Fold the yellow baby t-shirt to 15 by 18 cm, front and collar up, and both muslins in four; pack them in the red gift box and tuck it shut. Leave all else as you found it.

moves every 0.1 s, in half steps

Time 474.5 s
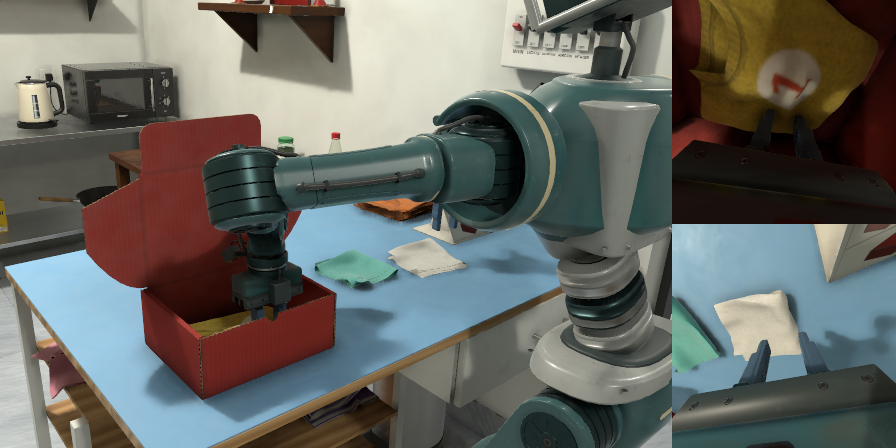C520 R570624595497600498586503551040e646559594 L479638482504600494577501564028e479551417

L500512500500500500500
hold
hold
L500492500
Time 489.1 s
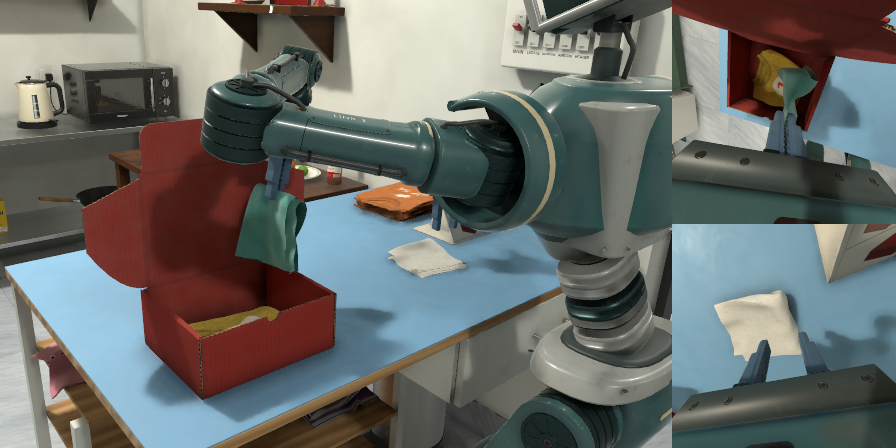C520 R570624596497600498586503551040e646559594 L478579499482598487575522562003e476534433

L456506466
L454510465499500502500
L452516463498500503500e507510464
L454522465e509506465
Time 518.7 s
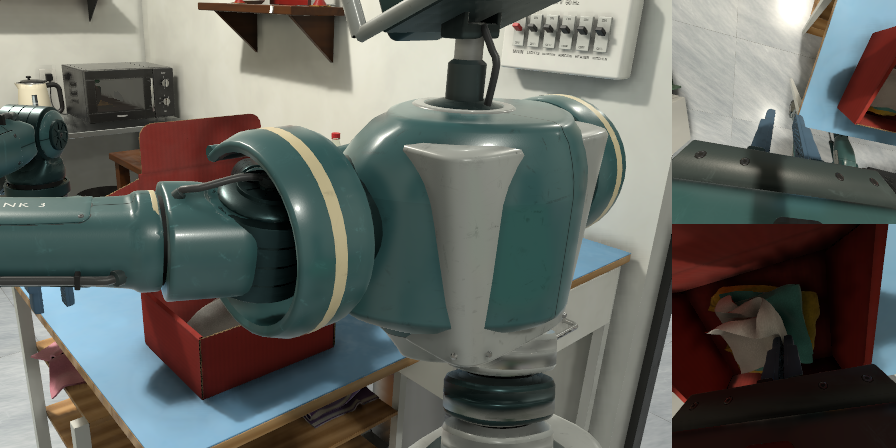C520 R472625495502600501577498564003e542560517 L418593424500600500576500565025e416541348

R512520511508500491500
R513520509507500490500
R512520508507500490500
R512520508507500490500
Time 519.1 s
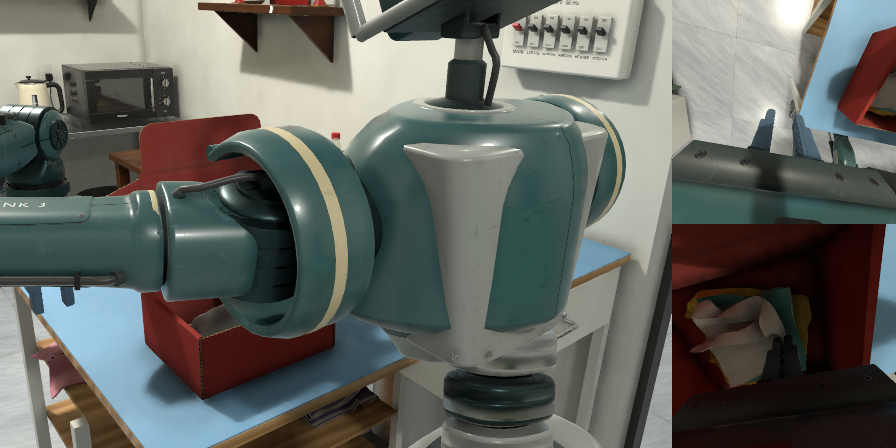C520 R475629497509599507577489563003e540560516 L418593424500600500576500565025e416541348

R510516507506500492500
R507512504505498496500
hold
R500500500501500498500
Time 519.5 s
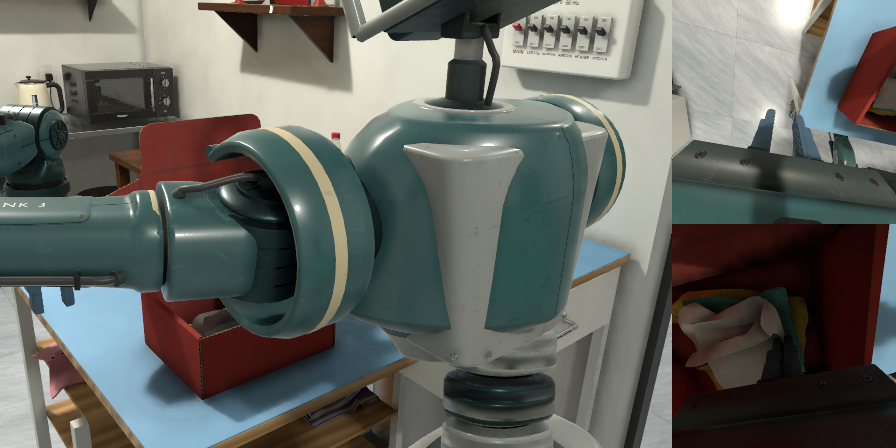C520 R476632497512599509576485563003e539561515 L418593424500600500576500565025e416541348

hold
hold
R502500501499500502521
R502500504
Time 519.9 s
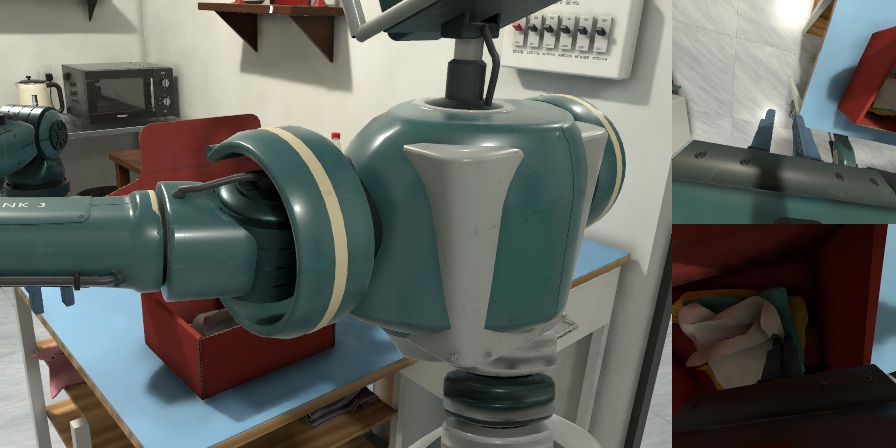C520 R476631498512599509576485563003e539561515 L418593424500600500576500565025e416541348

hold
hold
hold
hold
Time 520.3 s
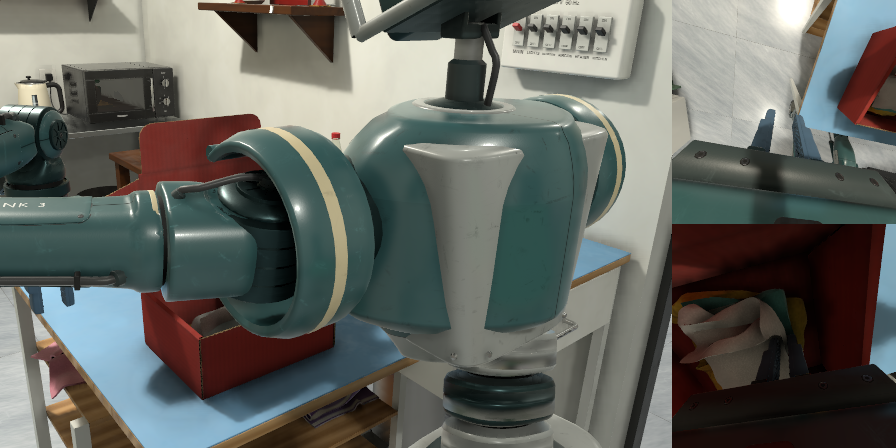C520 R476631498512599509576485563017e539561515 L418593424500600500576500565025e416541348

hold
hold
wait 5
R508500506501500498500
R517498511502500497500
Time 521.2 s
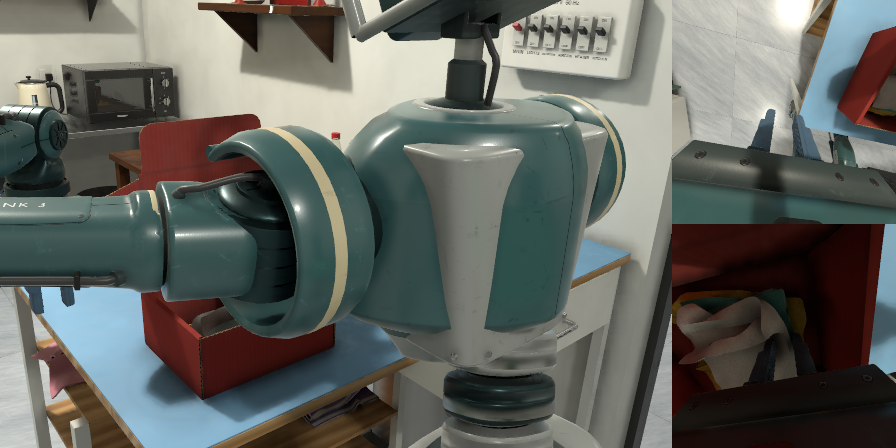C520 R477631498513599509576484563024e539561515 L418593424500600500576500565025e416541348

R519494515503502495500
R517488514
R513476509501500498500
R507466504
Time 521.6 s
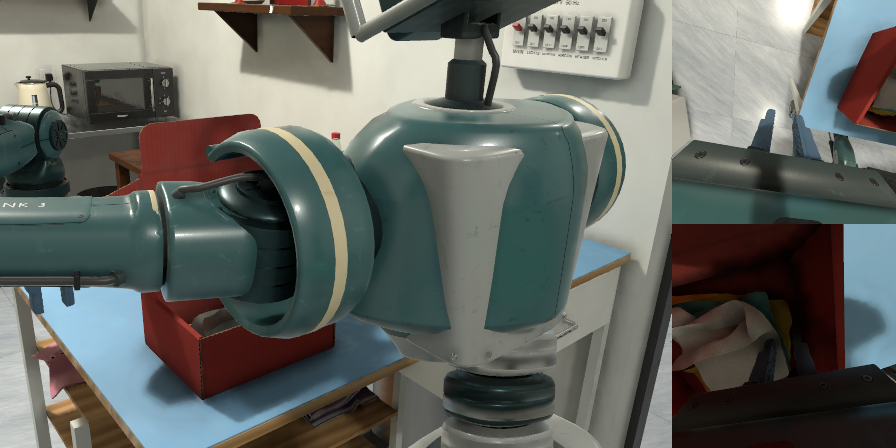C520 R481629501515598511576482562024e542559517 L418593424500600500576500565025e416541348

R501462503499500502500
R498464499498500503500
R497466498497500505500
R496466499497500505500
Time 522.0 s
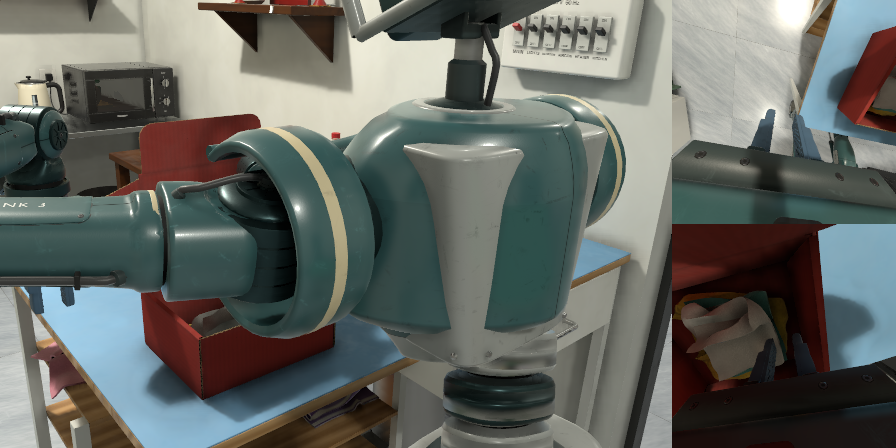C520 R481620501512599510576484563024e544555518 L418593424500600500576500565025e416541348

R494466498495500504500
R493466496495500504500
R489464495497500505500
R487466494498500503500
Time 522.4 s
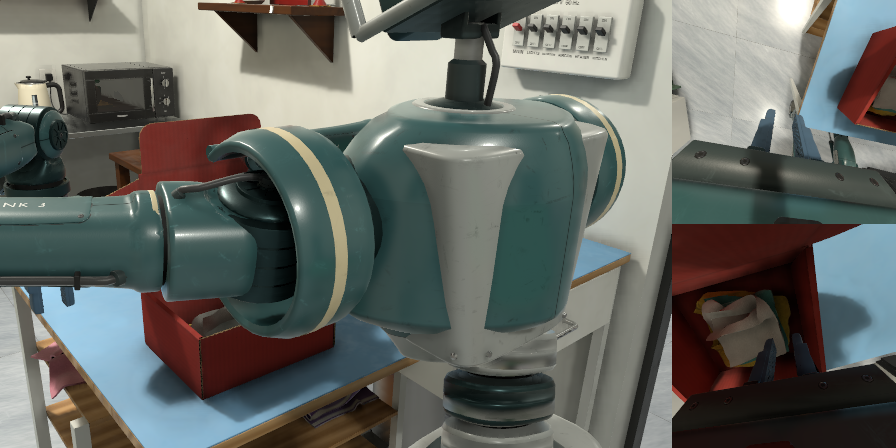C520 R479613500509599507577488563024e545552519 L418593424500600500576500565025e416541348

R490472493498500503500
R492480494
R495492497499500502500
hold
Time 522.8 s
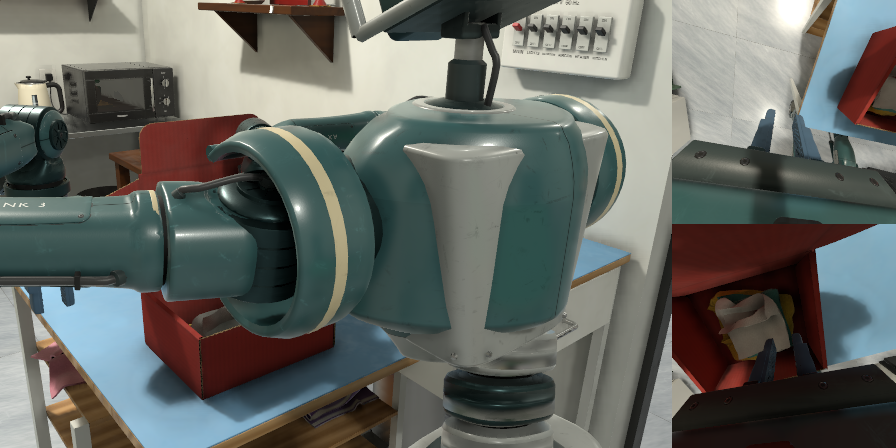C520 R477608499507600505577491563024e544550519 L418593424500600500576500565025e416541348

R500500500
hold
R500500500500500500521
R494504494
R489508488501500503500
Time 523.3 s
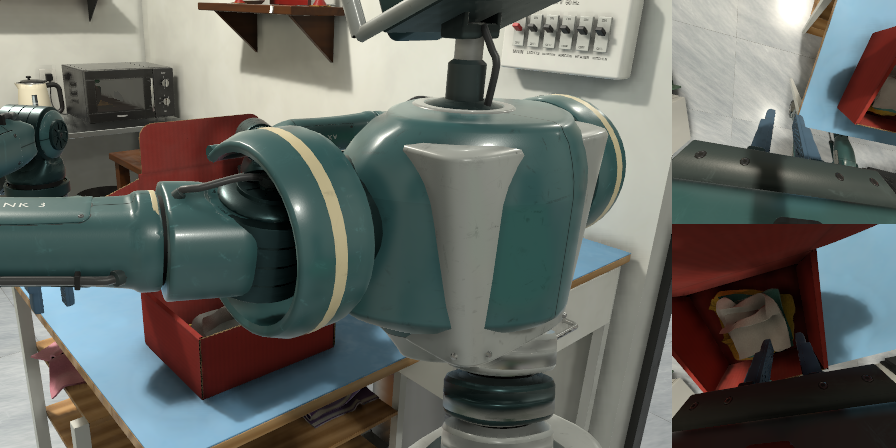C520 R477608499507600505577491563036e544550519 L418593424500600500576500565025e416541348

R486514481503500507500
R484520477503500507500
R482522476503498507500
R481522478504498508500
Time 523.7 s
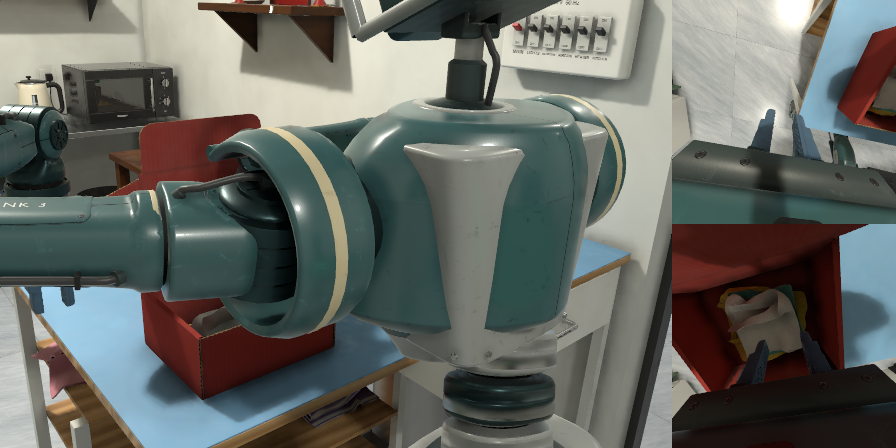C520 R473612494502600507577494564045e541552517 L418593424500600500576500565025e416541348

R483524479504500508500
R484524480503500507500
R486524481503500507500
R488526485503500507500
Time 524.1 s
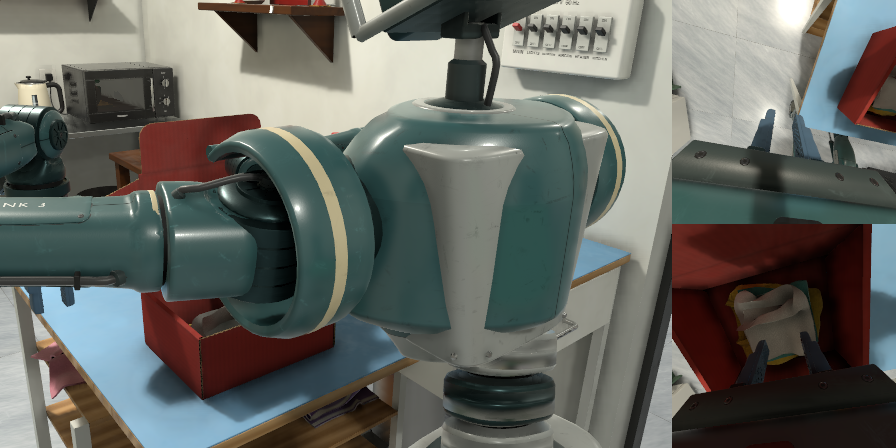C520 R469618490497599510577496564045e538555516 L418593424500600500576500565025e416541348

R488528485503500507500
R490528486503500507500
R492532487504500505500
R493536488502500504500
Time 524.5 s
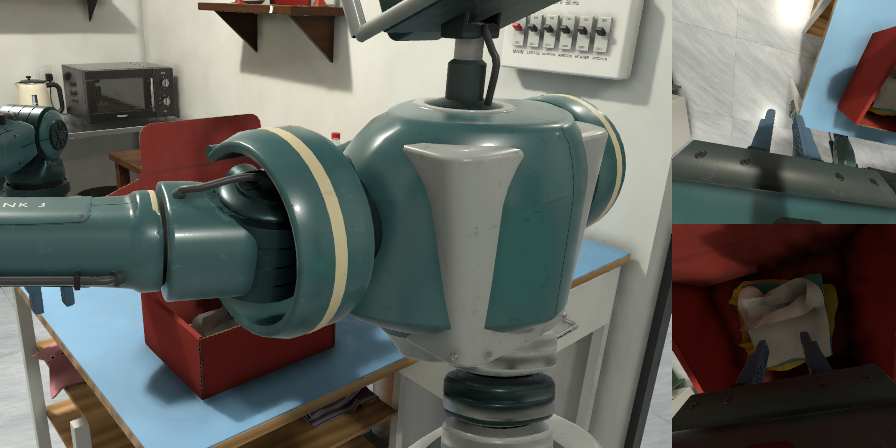C520 R467623487493599512577498564045e537559514 L418593424500600500576500565025e416541348

R494536491502500504500
R493532496
R492524502501500503500
R487516508
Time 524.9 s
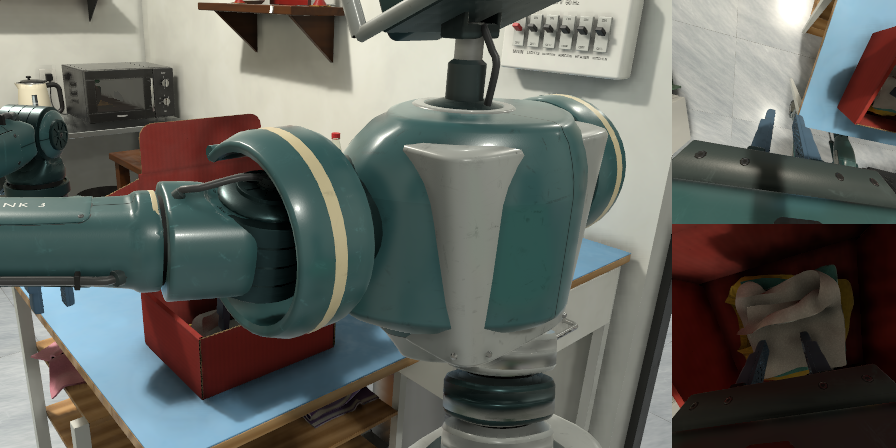C520 R466631485490599514577499564045e535562513 L418593424500600500576500565025e416541348

R483510518
R479506524
R477504528
R478502529
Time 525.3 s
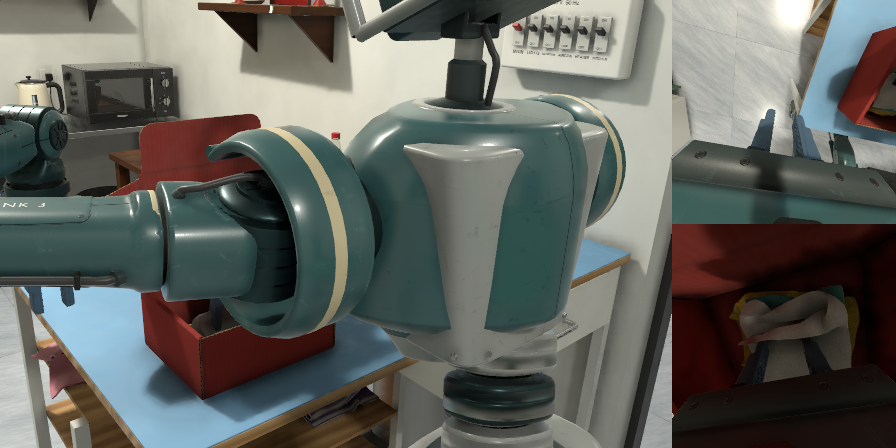C520 R461633490490599514577499564045e534563511 L418593424500600500576500565025e416541348

R480500527
R479500524
R481500521
R487500516
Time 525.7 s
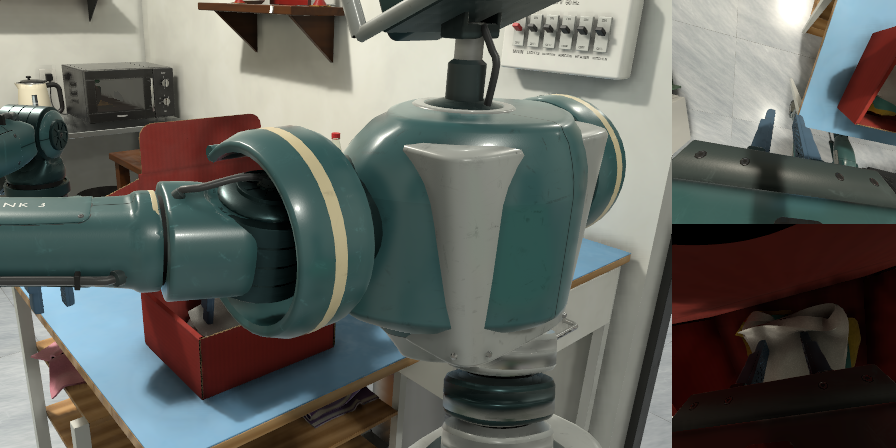C520 R457633496490599514577499564045e532563510 L418593424500600500576500565025e416541348

hold
hold
hold
hold
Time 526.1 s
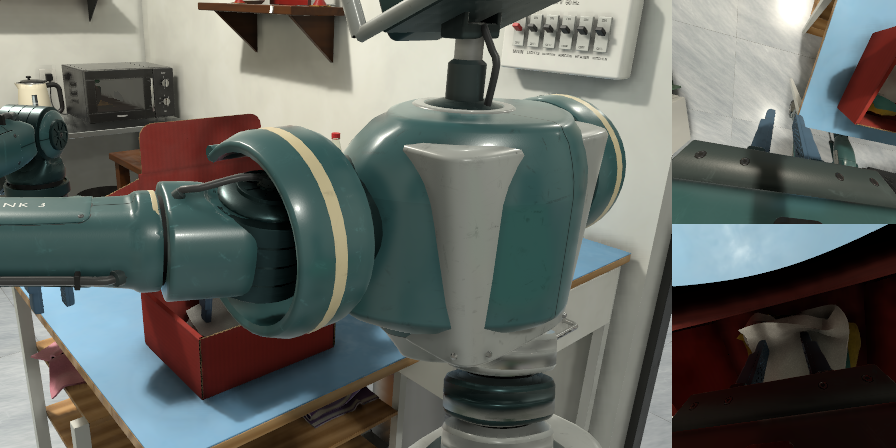C520 R456633497490599514577499564045e532563510 L418593424500600500576500565025e416541348

R502492501
R502480501
R503470499498498499500
R504464498497498498500
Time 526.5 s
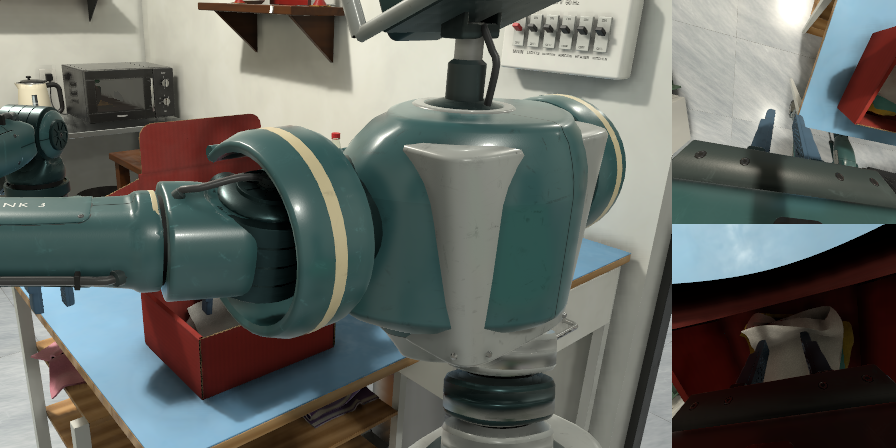C520 R456629497490599513577499564045e532561511 L418593424500600500576500565025e416541348

R508460496498500496500
R513462494496500495500
R518464495495500497500
R522464496495500497500
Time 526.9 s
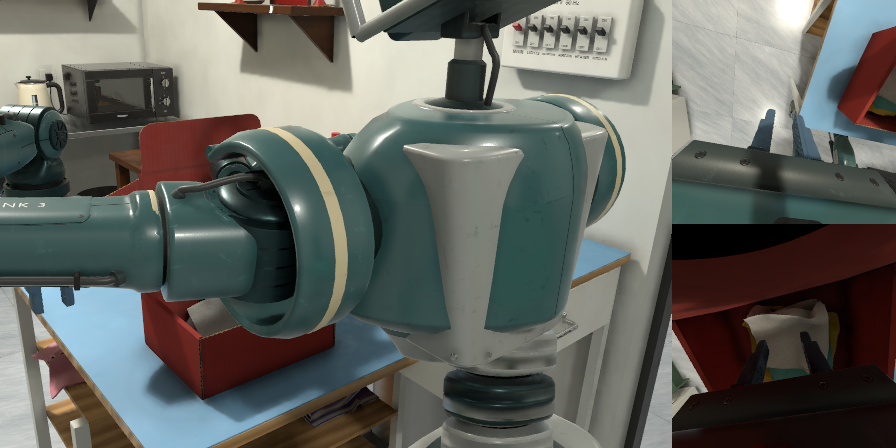C520 R460620496493599510577499564045e534557513 L418593424500600500576500565025e416541348

R524464497495500497500
R526464498495500497500
R524466499495500497500
R523466501496500495500
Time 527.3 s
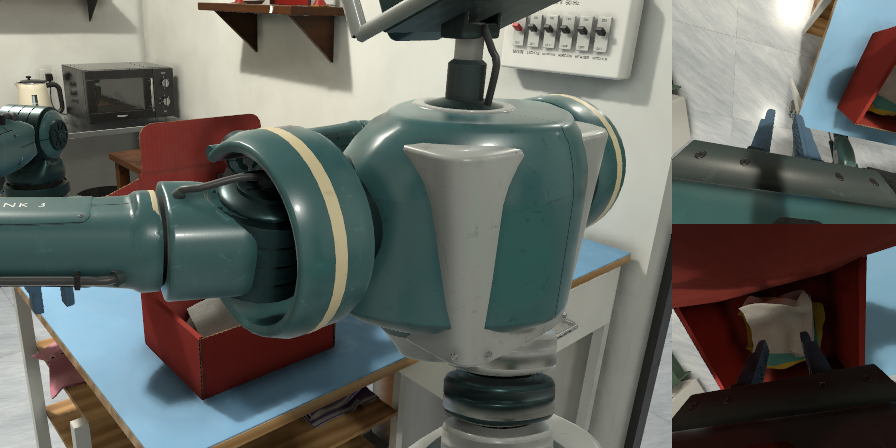C520 R465612495495600506577500564045e538553516 L418593424500600500576500565025e416541348

R521466504496500495500
R520466506495500497500
R516472506497500498500
R512482503
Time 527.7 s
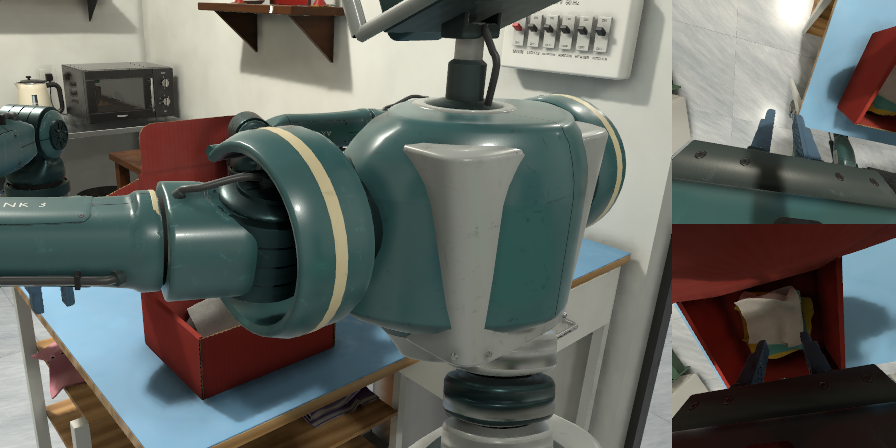C520 R469605496497600504577500564045e541550517 L418593424500600500576500565025e416541348

R506490502498500499500
hold
hold
hold
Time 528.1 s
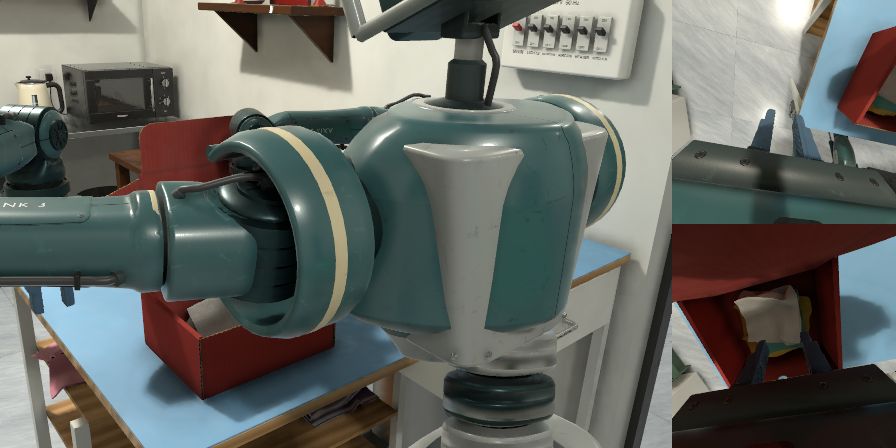C520 R470604496498600503577500564045e542549518 L418593424500600500576500565025e416541348

R509488504497506501500 L498494506501494498520
R522476510496512502500 L498486513503486495500
R535462516493520503500 L496478521503480492500
R543452519491526503500 L494472527504474491500
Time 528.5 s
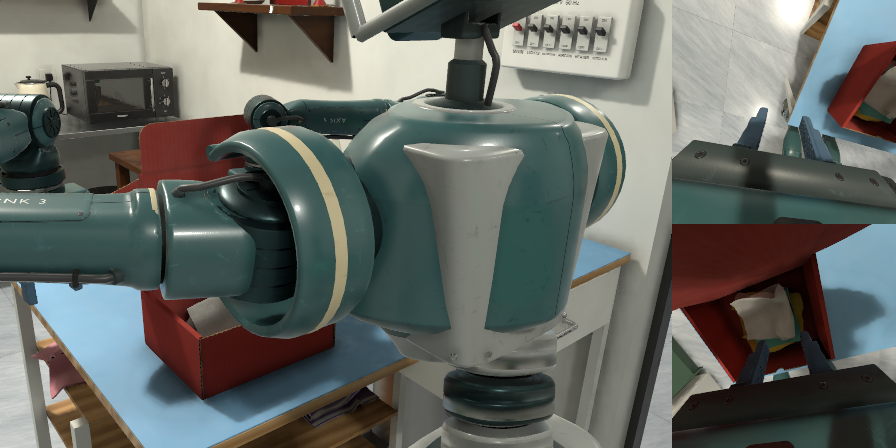C520 R476598499496600499584504554045e547547520 L417589428504600502568496573045e415541350

R544450520491528503500 L495472530505470489500
R543454522491528503500 L496474528505470489500
R542458523492528504500e556480513 L494476527505472489500
R539462524491528503500 L495478530504472491500
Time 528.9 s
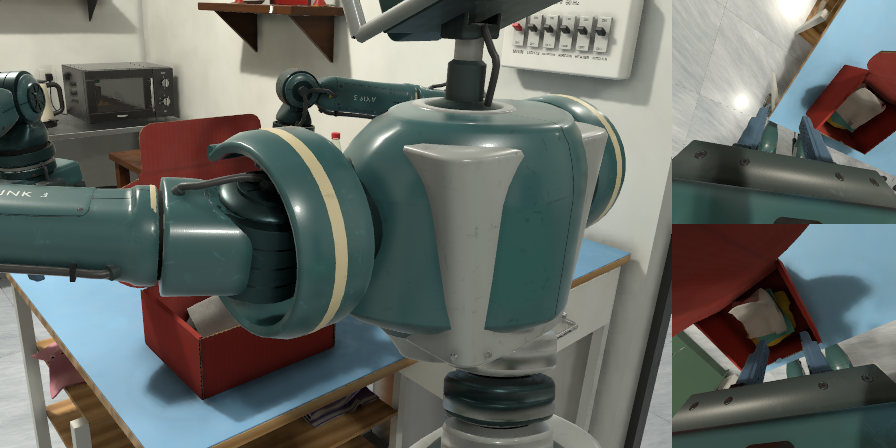C520 R485588504492599494593510534045e560544524 L416584434511599507549488587045e414539355

R538466525489528505500 L495480530504472491500
R539472528488526504500 L496482528505472489500
R539474531488528504500 L497482527503472488500
R540474534486528503500 L496484528501474488500
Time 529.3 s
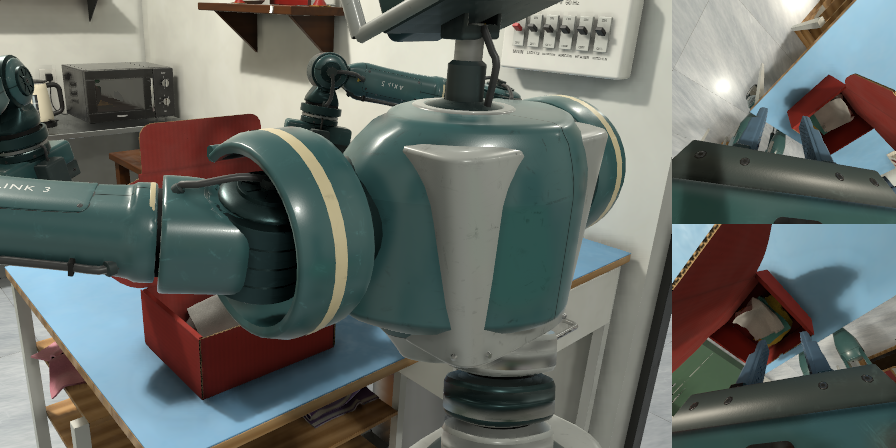C520 R494581510486598487598516512045e572543526 L415580440518598513528483595045e413538359

R539474538486528503500 L497484529501474488500
R538478540486528503500 L498486528502474487500e499488516
R537478539488528504500 L497486527500474486500
R534480539488528504500 L497486527500474486500
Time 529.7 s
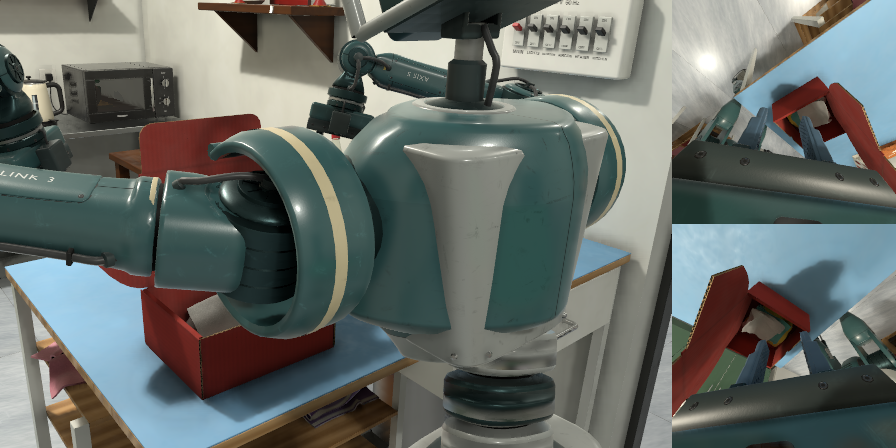C520 R502576518480596481598519489045e584543525 L414576447525595517506481598045e413536363

R529484539485528504500 L498488528502472487500
R524486535485528504500 L497490529501472488500
R516488530486528503500 L496492528501474488500
R507492526486528503500 L495492530502474487500
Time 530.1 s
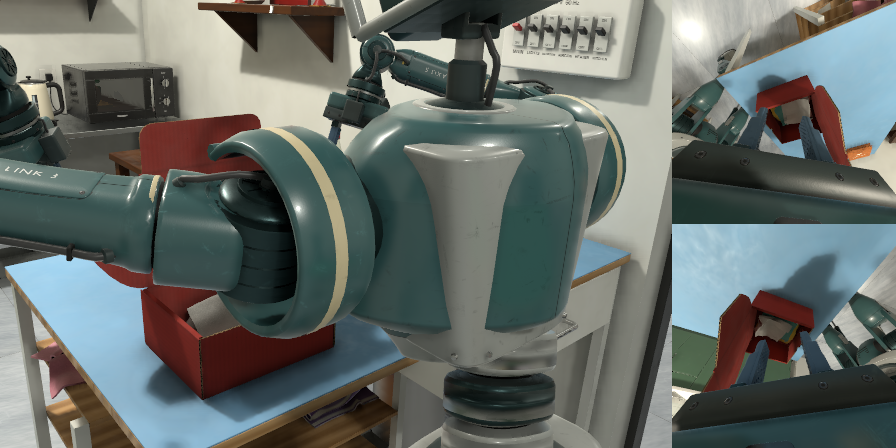C520 R507573526472593476592519466045e591544524 L414574453530593523483482597045e413536367

R496494521486526503500 L493494532500474486500
R488496518484526502500 L492496533498474484500
R481498521483526501500 L492498533497476483500
R476500525481526499500 L491498535498476482500
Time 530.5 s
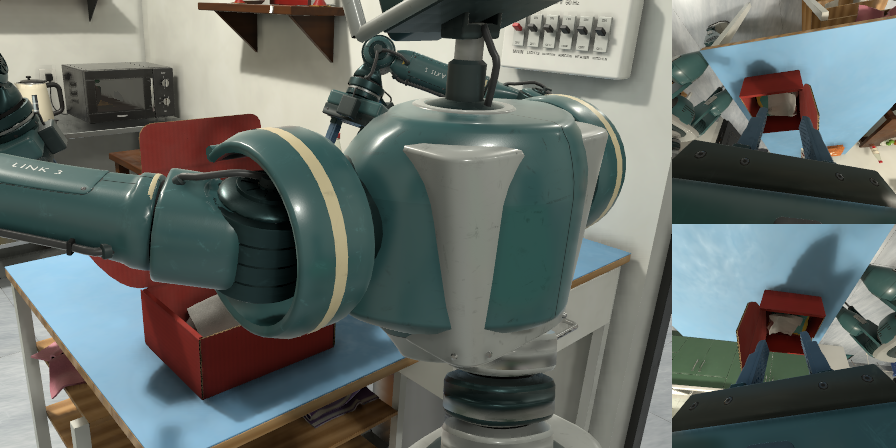C520 R504572531466589471583514446045e591545524 L412573461536589528463487592045e412536373

R473500530481526499500e482498502 L490496537498474482500
R471502533481526499500 L488496536497474483500
R466502537481526499500 L489496538497474483500
R463502538483524501500 L489498538497476483500
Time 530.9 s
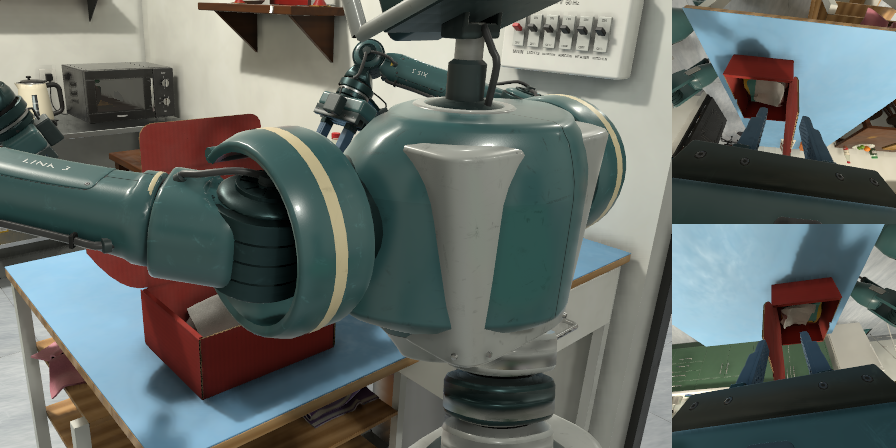C520 R498572537460585466572506431045e585545525 L410572468542585532446495584045e412536380

R469500532486520500500 L489498531499480487500
R477500523490514501500 L493498522499486490500
R489500512494508501500 L498500511
L498500503501498498500
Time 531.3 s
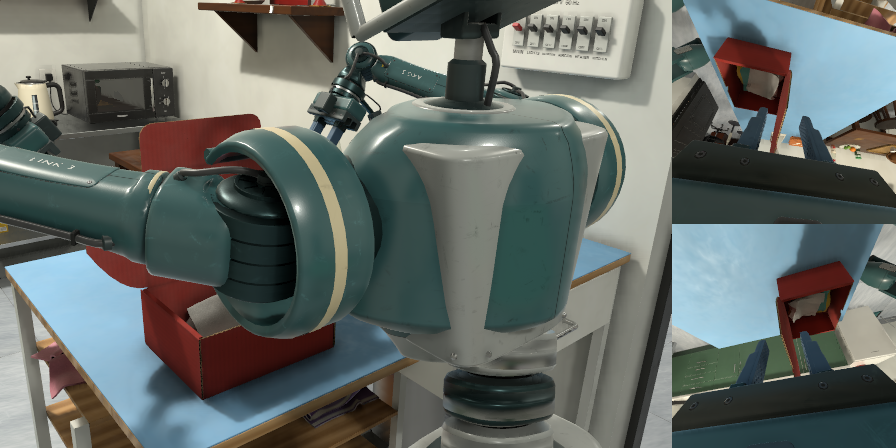C520 R493572543456582463563499423045e579545526 L408572473545582536437500578045e413537384

R500500500
hold
R500502500500500500475 L500502500499500502475
R497508498 L503508502
